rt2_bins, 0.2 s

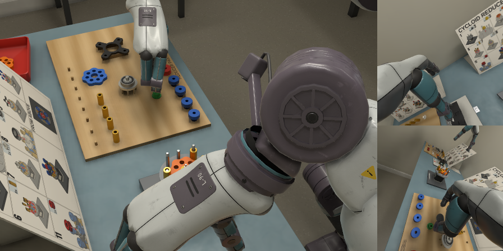R 592 -216 874, 3 5 -100, 35 93 6, 14, tips 24 34 133, 26 82 135, 8 54 93. L 734 276 1047, 0 0 -100, -100 0 0, 119, tips 22 14 152, 30 -130 154, 6 -130 154. Camera 824 529 1538, -27 -65 -72, -93 37 1

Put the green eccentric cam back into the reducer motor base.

0 125 114 108 129 127 162 226 128 128 128 128 128 128 128 128 128 128 128 128 128 128 128 0 128 128 128 128 128 128 128 128 128
